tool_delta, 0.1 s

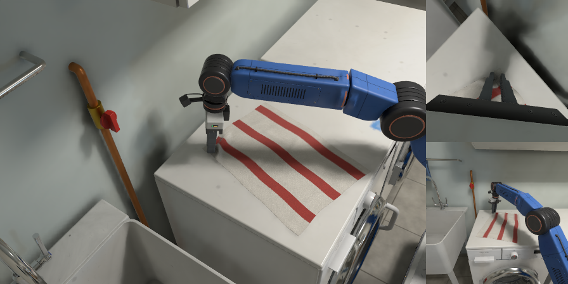R -102 924 848, -16 99 0, -4 0 100, 18. Camera 939, -7 73 68, 99 10 0

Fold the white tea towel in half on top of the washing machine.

R498499503500500500491
